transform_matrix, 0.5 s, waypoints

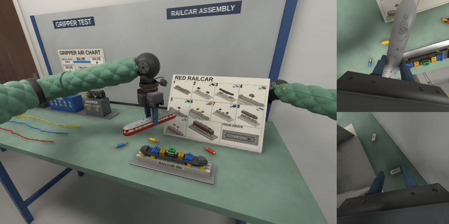R 999 -155 49, 16 62 -76, 97 -26 0, 48. L 622 158 130, 0 0 -100, -41 -91 0, 38. Base. Camera 156 -158 405, 81 42 -40, 45 -89 -3
right matrix: 0.196 0.967 0.164 0.999 0.738 -0.256 0.624 -0.155 0.646 -0.001 -0.764 0.049; gripper: 0.048
left matrix: 0.913 -0.407 0.004 0.622 -0.407 -0.913 -0.001 0.158 0.004 0.000 -1.000 0.130; gripper: 0.038
base: 0.000 0.000 0.000

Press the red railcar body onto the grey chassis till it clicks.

right matrix: 0.196 0.967 0.165 0.999 0.739 -0.256 0.623 -0.155 0.645 -0.001 -0.764 0.049
left matrix: 0.538 -0.843 0.002 0.582 -0.843 -0.538 0.000 0.087 0.002 -0.002 -1.000 0.127; gripper: 0.026
